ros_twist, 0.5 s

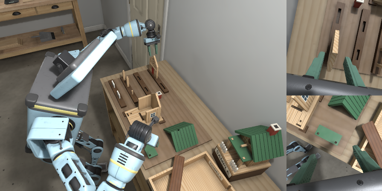R 456 -241 1090, 19 32 -93, 86 -51 0, 80. L 564 518 1059, 11 -32 -94, -94 -34 0, 43. Base. Camera 397 -718 1923, 5 68 -73, 100 -7 0

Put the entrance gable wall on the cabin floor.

right_twist: {linear: {x: 0.000, y: 0.000, z: 0.000}, angular: {x: 0.00, y: 0.00, z: 0.00}}
right_gripper: {position: 0.080}
left_twist: {linear: {x: 0.009, y: -0.021, z: -0.056}, angular: {x: 0.00, y: -0.02, z: 0.00}}
left_gripper: {position: 0.035}
cmd_vel: {linear: {x: 0.000, y: 0.000}, angular: {z: 0.000}}
